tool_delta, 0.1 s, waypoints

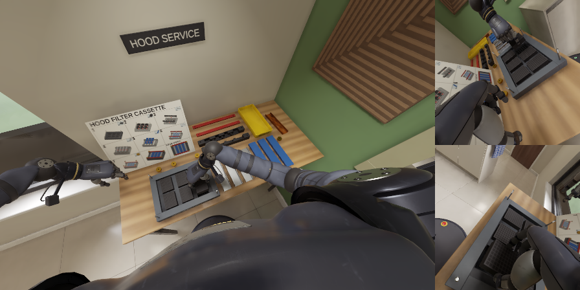R -81 671 206, 13 99 -4, -92 10 -37, 33, tips 16 13 124, 15 78 126, 6 45 63, -10 43 56, -22 42 51. L -433 611 198, 0 100 0, -93 0 -38, 40, tips 15 -9 124, 15 -84 126, 6 -44 74, -10 -40 66, -21 -39 60. Base. Head -18 58. Camera 748, 0 85 53, 100 0 0

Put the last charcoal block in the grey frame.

R500502506500500499485t501515498i501485498m500500500r500499499l501500500 L500498500500499500499t500500500i500500500m500500500r500500500l500500500 B500500500 E499500
